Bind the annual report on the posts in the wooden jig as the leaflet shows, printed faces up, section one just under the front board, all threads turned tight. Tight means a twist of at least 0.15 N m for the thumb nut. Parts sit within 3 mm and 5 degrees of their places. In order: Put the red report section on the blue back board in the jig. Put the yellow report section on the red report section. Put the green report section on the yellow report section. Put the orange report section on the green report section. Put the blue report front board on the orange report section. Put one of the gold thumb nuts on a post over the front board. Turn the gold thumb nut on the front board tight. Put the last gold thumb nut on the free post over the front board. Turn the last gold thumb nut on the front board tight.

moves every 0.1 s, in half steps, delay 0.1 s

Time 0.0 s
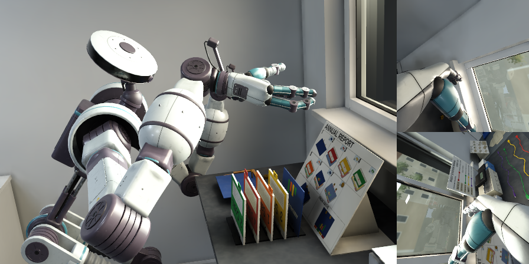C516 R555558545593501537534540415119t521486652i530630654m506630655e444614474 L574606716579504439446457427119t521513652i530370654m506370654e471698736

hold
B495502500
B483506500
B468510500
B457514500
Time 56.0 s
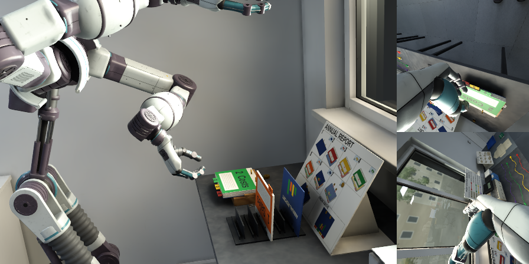C516 R532498550593501538534540415119t521486652i530630654m506630655e394515479 L486645645578538549492428569022t521463653i533421655m509421654e471597743

L526454436462456498500
L532454434460456498500
L540454434460456496500
L544454433462454496500e504524430
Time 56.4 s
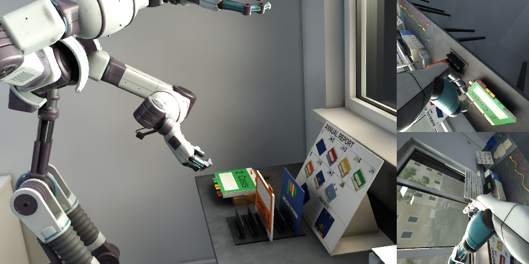C516 R532498550593501537534540415119t521486652i530630654m506630655e394514479 L491635632559555560465451580022t521463653i533421655m509421654e470606730

L548456429462454496500
L554458427460456496500
L558460427460456496500
L562464426460454496500
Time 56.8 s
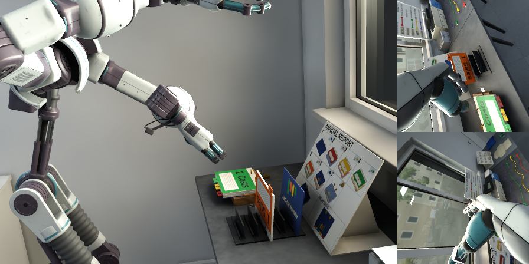C516 R532498550593501537534540415119t521486652i530630654m506630655e394514479 L501627616538572558437474573022t521463653i533421655m509421654e470612714

L566468424462456496500e501502420
L568474422462456494500e520472435
L572476422462456494500e535444448
L572486424462456496500e540434458
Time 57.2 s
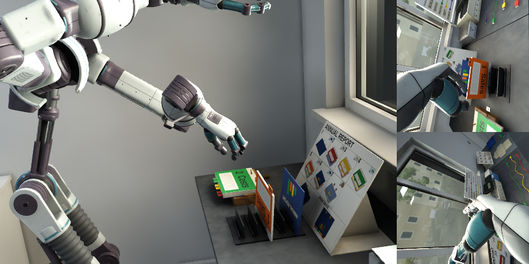C516 R532498550593501537534540415119t521486652i530630654m506630655e394514479 L515621599520587545414494550022t521463653i533421655m509421654e471611696

L572494426460458496500e536434460
L570506428460458494500e530442464
L568516430462458494500e524446465
L561530438464460496500e518456467
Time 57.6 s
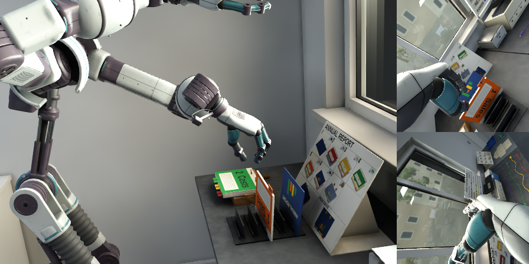C516 R532498550593501537534540415119t521486652i530630654m506630655e394514479 L530621582510597524402505519022t521463653i533421655m509421654e478597686

L551540449466464496500e511468473
L538546460472472496500e505478482
L525546475480482497500e506484492
L511536487488490499500e506486500
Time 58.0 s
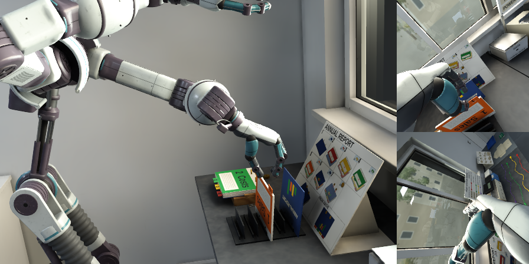C516 R532498550593501537534540415119t521486652i530630654m506630655e394514479 L539630571507600504401508492022t521463653i533421655m509421654e481590679

L504524498496496498500e506488506
L502510500e506490506
L500506500e502496504
hold
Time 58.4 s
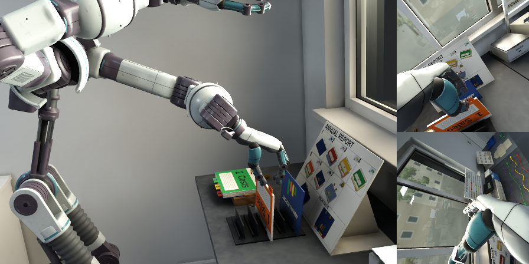C516 R532498550593501538534540415119t521486652i530630654m506630655e394515479 L540634570508600501401508489022t521463653i533421655m509421654e482587679

hold
hold
hold
hold
L500504500t500497500i500504500m500503500e504494504
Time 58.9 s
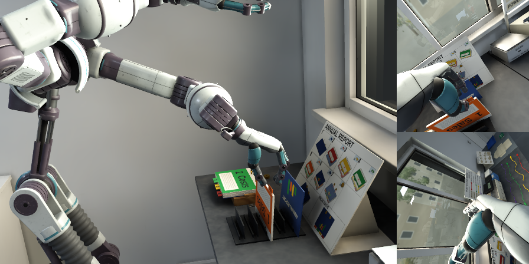C516 R532498550593501538534540415119t521486652i530630654m506630655e394515479 L540634570508600501401508489022t521463653i533421655m509421654e482587679

L498510500t500496500i500505500m500505500e506486506
L498518502t500496500i500506500e506484506
L498524502498500500500t500496500i500506500m500505500e502492506
L498528502t500496500i500506500m500505500
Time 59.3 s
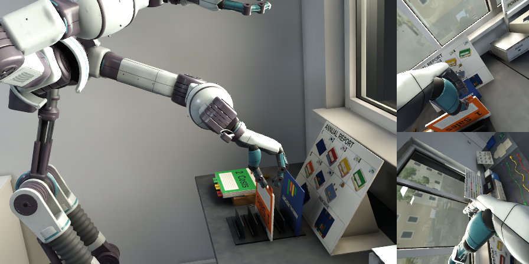C516 R532498550593501538534540415119t521486652i530630654m506630655e394515479 L540636570508600501401508489014t521460653i533426655m509425654e483585679

L498522500t500496500i500506500m500505500
L500514500t500496500i500506500m500505500
L500508500t500496500m500505500
Lt500496500m500505500
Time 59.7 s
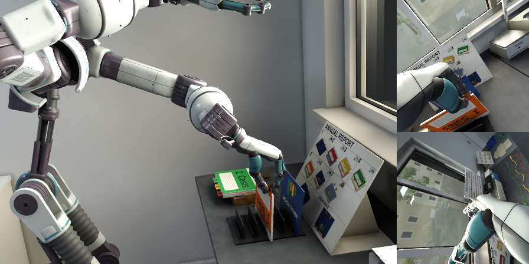C516 R532498550593501538534540415119t521486652i530630654m506630655e394515479 L539641570508600500401508489003t522455653i534433655m509431654e482586680

Lt500496499i499504499m500501499
Lt501487496i498508497m499504497
L500502500t502478491i497512494m499508494
L500498500500500502500t503476490i497513494m499510495
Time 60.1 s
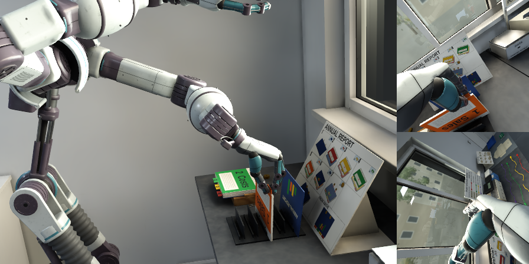C516 R532498550593501538534540415119t521486652i530630654m506630655e394515479 L539641570508600500401508489000t521453653i533435655m509434654e482586680

L502492500500500504500t503476490i497514494m499510495
L506476500499500512500
L508456502497502518500e518458501
L508434504497504520500e528426506
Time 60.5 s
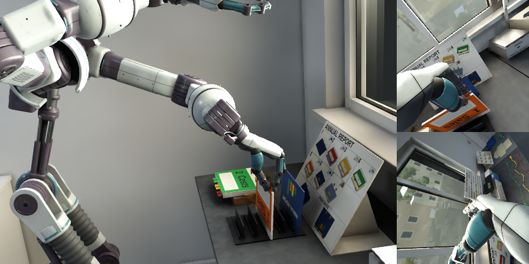C516 R532498550593501538534540415119t521486652i530630654m506630655e394515479 L540638570502600500401502489000t521452653i534435655m508434653e483585680

L508418508499506520500e531406510
L503414516501514520500e527408524
L494420528501524518500e524414543
L482434543503536518500e520438563
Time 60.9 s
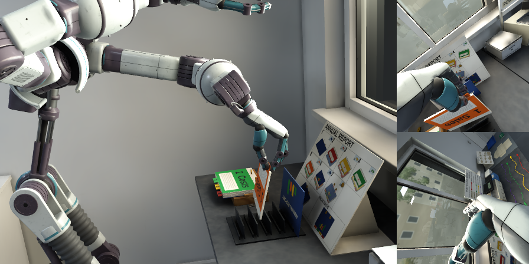C516 R532498550593501538534540415119t521486652i530630654m506630655e394515479 L540622572488599500401488497000t521452653i534436654m508434654e489568683

L471446558505544520500e516442575
L462462570505548522500e513446581
L456466577507550522500e507458582
L448478581511552523500e500482576
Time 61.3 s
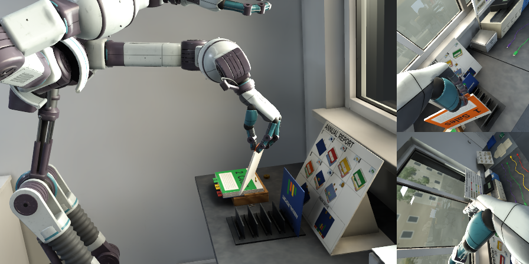C516 R532498550593501538534540415119t521486652i530630654m506630655e394515479 L533611586477597509407475528000t521452653i534436654m508434654e492555698

L445486583513552521500e498494568
L445492585515554519500e495494562
L443500585517554519500e493494554
L445508583519552517500e495496546
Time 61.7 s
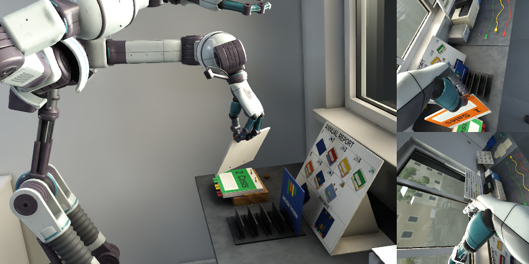C516 R532498550593501538534540415119t521486652i530630654m506630655e394515479 L521609604472591529429460558000t521452653i534437654m509434654e492552714

L446512579521552515500e494494538
L446518575523552513500
L448518573523550511500
L450526571525550509500
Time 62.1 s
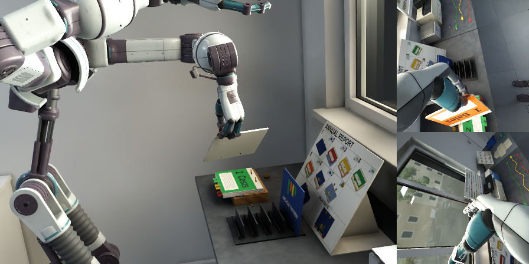C516 R532498550593501538534540415119t521486652i530630654m506630655e394515479 L509611622480583551459445573000t521452653i534437654m509433654e490551724

L450530569524552507500
L452530569524552503500e495488520
L452534569526552501500e497486520
L454536565526554499500e497490516
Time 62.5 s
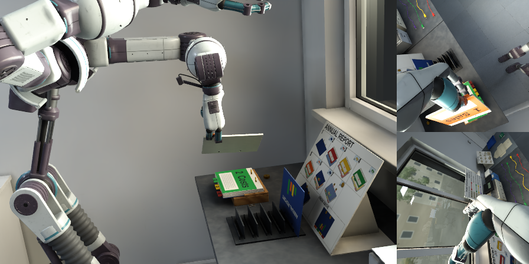C516 R532498550593501538534540415119t521486652i530630654m506630655e394515479 L500617638501573569489432572000t521452653i534437654m509433654e489550730

L457540560524554497500e497494514
L461538558524552493500
L463542556524552491500
L467542554521554489500
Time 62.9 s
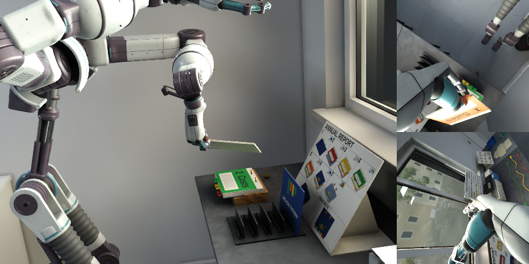C516 R532498550593501538534540415119t521486652i530630654m506630655e394515479 L492625651533559573513420559000t521452653i534437654m509433654e488548734

L469544552519554487500
L471546550517554483500
L473546548515554481500e497492512
L475546546513552481500e493506522
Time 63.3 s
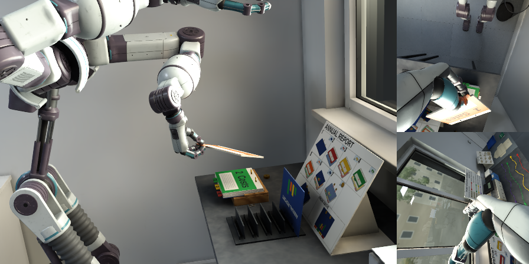C516 R532498550593501538534540415119t521486652i530630654m506630655e394515479 L487634662567544560524411539000t521452653i534437654m509433654e487548737

L479548545511552481500e488520531
L482552543509554479500
L486552541507554478500t504475490i497511496m499512494e481526545
L492550537505548480500e466550570
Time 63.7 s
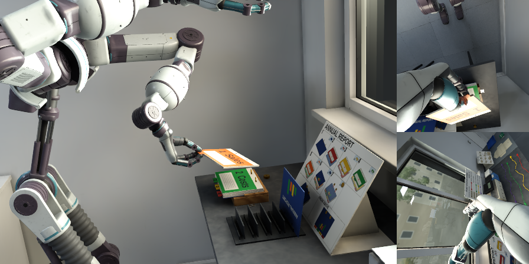C516 R532498550593501538534540415119t521486652i530630654m506630655e394515479 L485644670591528530522405523000t521452653i533437654m509433654e485550743

L496548530503540484500e453566583
L499544520501530488500e452562573
L503536512500518492500e459552556
L504526506500508496500e470540538
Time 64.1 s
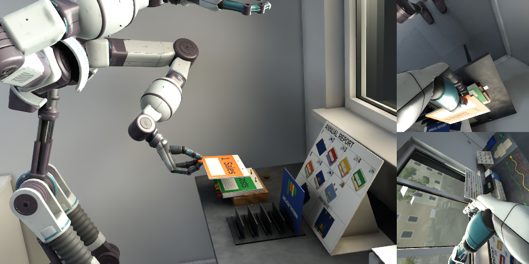C516 R532498551593501538534540415119t521486652i530630654m506630655e394515479 L484653674598518505517403515000t521452653i533437654m509433654e477561758

L504516502e479528523
L504506500e489514511
hold
hold
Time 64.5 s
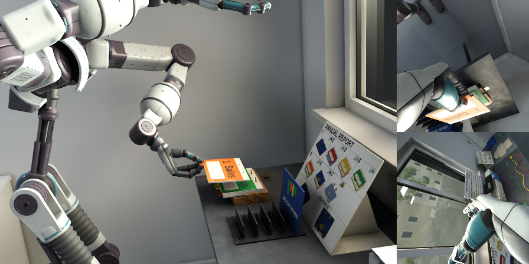C516 R532498550593501538534540415119t521486652i530630654m506630655e394515479 L485656674599517503516402515000t521452653i533437654m509433654e472568763

L502498500498500498500
hold
L500500500
hold
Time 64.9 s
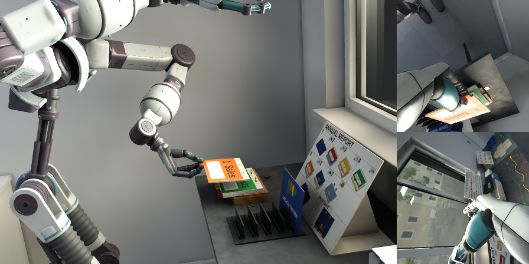C516 R532498550593501538534540415119t521486652i530630654m506630655e394515479 L485656674599516503516402515000t521452653i533437654m509433654e472568763

hold
L506502502498500500500e493504510
L516504503e483510521
L526506505496498502500e474516532
L534508504494498502500e466520538
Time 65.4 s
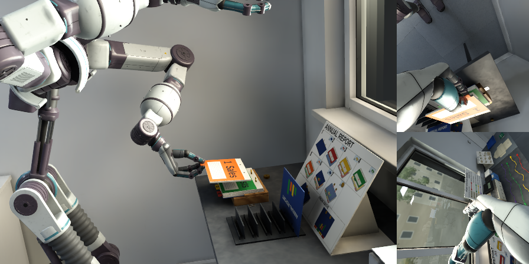C516 R532498550593501538534540415119t521486652i530630654m506630655e394515479 L486657675599517503516403516000t521452653i533437654m509433654e470569766

L536510504496500502500e466522536
L532508504e479512523
L522506503
L516502501t505475489
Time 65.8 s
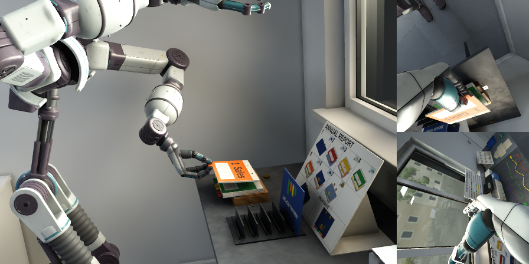C516 R532498551593501538534540415119t521486652i530630654m506630655e394515479 L494659676598519504518403518000t521452653i533437654m509433654e465572772

L508500500
L502502500498500500500
hold
hold
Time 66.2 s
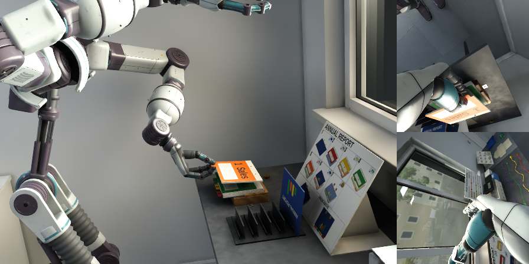C516 R532498550593501538534540415119t521486652i530630654m506630655e394515479 L496660676598519504518403518000t521452653i533438654m509433654e465572772

hold
L500498500
hold
hold
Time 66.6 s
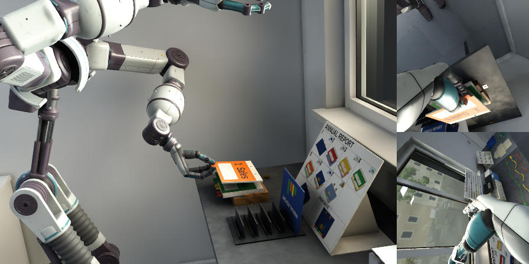C516 R532498550593501538534540415119t521486652i530630654m506630655e394515479 L496660676598519503519404519000t521452653i533438654m509433654e465572772

hold
L500504500
L500506500
L500510500
L500510500
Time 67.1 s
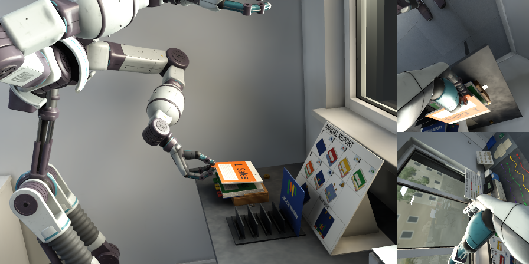C516 R532498550593501538534540415119t521486652i530630654m506630655e394515479 L496660676598520503519404519000t521452653i533438654m509433654e464572772

L500512502
L500510500
L498508500500500502500
L498506500498500504500
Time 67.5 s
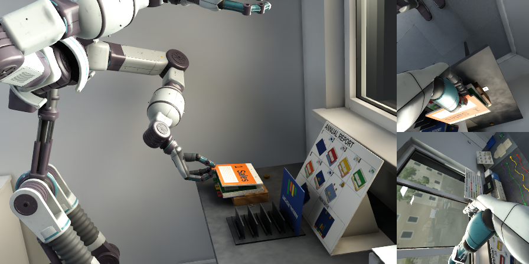C516 R532498550593501538534540415119t521486652i530630654m506630655e394515479 L496663676598519504518403519000t521452653i533438654m509433654e464574772

L500504500
hold
hold
L500500500
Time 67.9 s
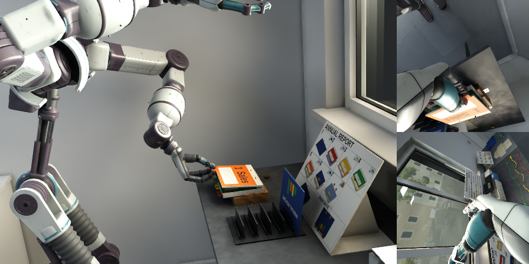C516 R532498550593501538534540415119t521486652i530630654m506630655e394515479 L496664676598522503521404519000t521452652i533438654m509433654e464574772

hold
L500500500500500500500
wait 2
L500500500500500500500t503487496i499505498m500506497
Lt501500500i500501500m500501500
Lt500501500i500499500m500499500
hold
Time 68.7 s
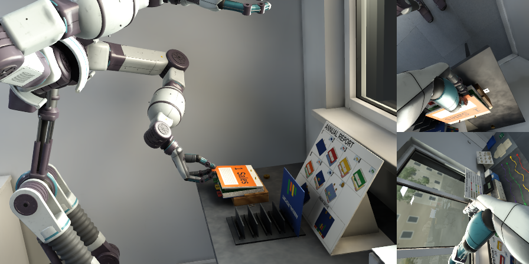C516 R532498550593501538534540415119t521486652i530630654m506630655e394515479 L496664676598522504521404519000t521453653i534437655m509433654e464574772

Lt500500499i500499499m500499499
Li500499500m500499500
Lt500504500i500493501m500495500
Lt500509500i500487500m500490500
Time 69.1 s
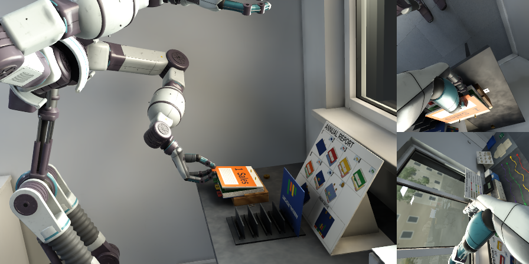C516 R532498550593501538534540415119t521486652i530630654m506630655e394515479 L496664676598522504521404519001t521455652i534435654m509431654e464574772

Lt500511501i500487498m500486500
Li499485499m499487500
Lt501503500i500493500m499491499
Li500497501
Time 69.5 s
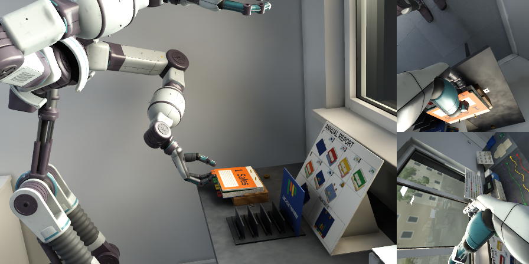C516 R532498550593501538534540415119t521486652i530630654m506630655e394515479 L496664676598522504521404519026t521465653i534421654m509416654e464574772

Li500501500m500499499
Li500502500m501502500
L496498500m501505501
L492500500m501506501
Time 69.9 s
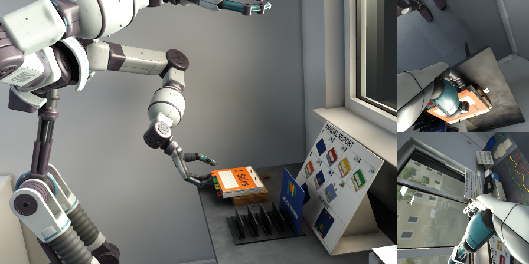C516 R532498550593501538534540415119t521486652i530630654m506630655e394515479 L496664676598522504521404519029t522465653i533418654m509413654e464574772

L488500499i500502500
L482498497t500500501i500500501m500504500
L476496497
L470492496498500500500m499503499
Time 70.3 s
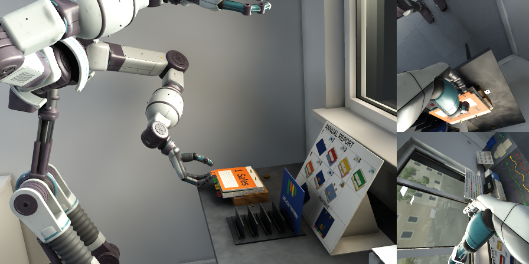C516 R532498550593501538534540415119t521486652i530630654m506630655e394515479 L493664676598522503521404519027t521465653i534419655m509418655e464575772

L468486494492496500500i500500499m499501499
L467478490484488499500e492514504
L473476483476480499500
L481472477464474500500m501499500
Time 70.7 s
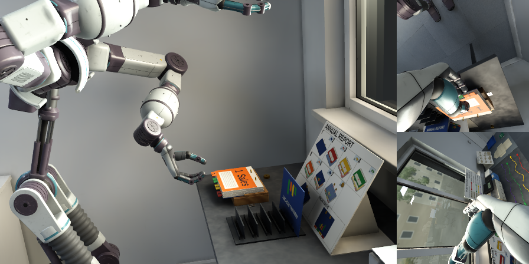C516 R532498551593501538534540415119t521486652i530630654m506630655e394515479 L486660674597522507520406528026t521465654i533419654m508419654e462577773

L488470473456468498500
L494468468454466497500
L500466464452464497500e480540497
L506464460452466499500e485538491
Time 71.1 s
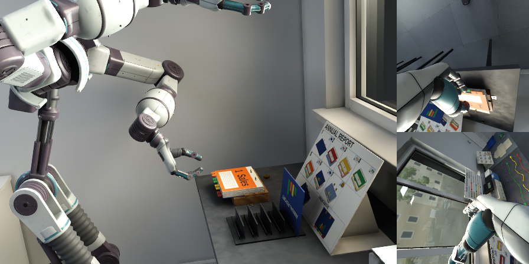C516 R532498550593501538534540415119t521486652i530630654m506630655e394515479 L484655669594526521510418556026t521465654i534419654m509418654e457585775

L512462455454466497500e489540485
L514462455454466497500e493544478
L521458451452466497500e496542472
L525460447452466497500e500546464
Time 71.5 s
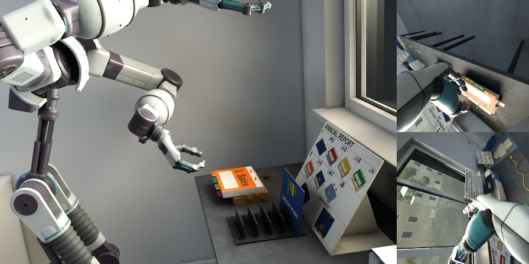C516 R532498550593501538534540415119t521486652i530630654m506630655e394515479 L486646659585537536487447584026t521465654i534419654m509418654e455594771

L533456442454466497500e506544456
L536454436452466497500e509546445
L544454431452466497500e510548437
L550456431452464497500e510548431
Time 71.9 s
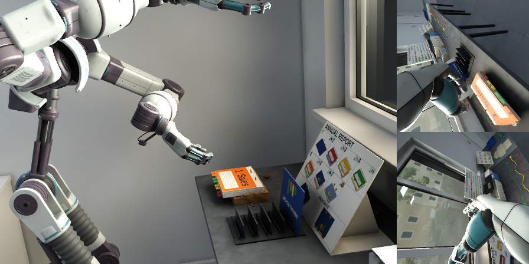C516 R532498550593501538534540415119t521486652i530630654m506630655e394515479 L493637647575551542463480591026t521465654i534419654m509418654e456604761

L554456429452466497500e510544425
L560460429452466497500e510542421
L564466428454466497500e507542417
L566470430456468496500e503540416
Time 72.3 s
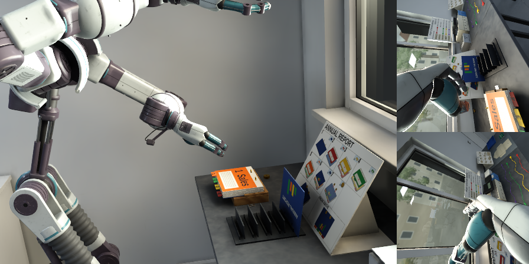C516 R532498550593501537534540415119t521486652i530630654m506630655e394514479 L505628632564566540439511578026t521465654i534419654m509418654e458614745

L570474430456468494500e501536414
L574480430454468495500e499534412
L578488431454468495500e497530412
L582498433454466497500e493528410
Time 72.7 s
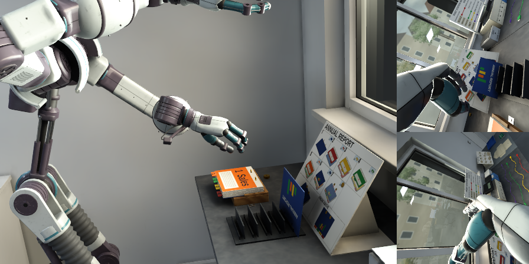C516 R532498550593501537534540415119t521486652i530630654m506630655e394514479 L520624616555578531422535552026t521465654i534419654m509418654e459622725

L587506437454466497500e489526410
L589518441454466495500e485524413
L585528449456468494500e482522421
L578536458460472496500e486514435
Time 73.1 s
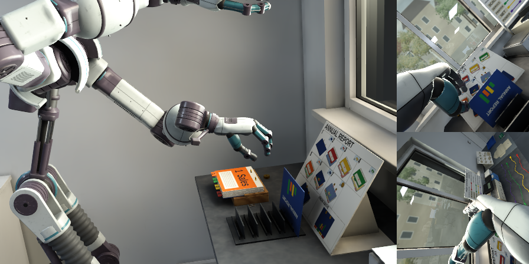C516 R532498550593501537534540415119t521486652i530630654m506630655e394514479 L539627603549586516413547514026t521465654i534419654m509418654e457627705

L562540470470480496500e506494466
L545538483482488495500e522478495
L530528492490494497500e524476507
L514518499e519480511
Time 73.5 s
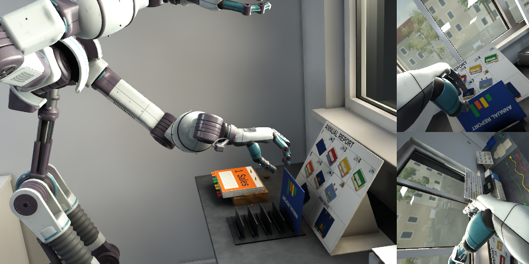C516 R532498550593501537534540415119t521486652i530630654m506630655e394514479 L551634597549587506413549492026t521465654i534419654m509418654e458627696

L504510502e513488511
L502502500e506494506
L500502498500500500500e502498502
hold
